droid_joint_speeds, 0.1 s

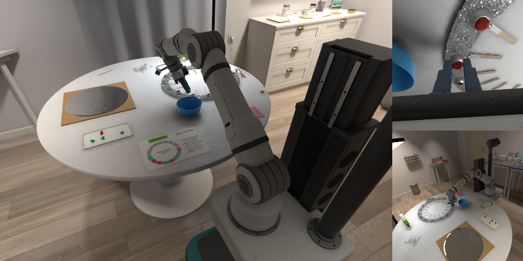R joints 88 45 66 -22 82 -58, 3 -631 52, -38 16 -91, -41 -91 0, 17. Torso joints 270. Base. Camera 376 273 557, -33 -72 -62, -90 43 -2

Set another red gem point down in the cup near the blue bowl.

[0.06, -0.04, 0.12, -0.02, -0.09, -0.02, 0.88, 0.000, 0.000, 0.000, 0.00]
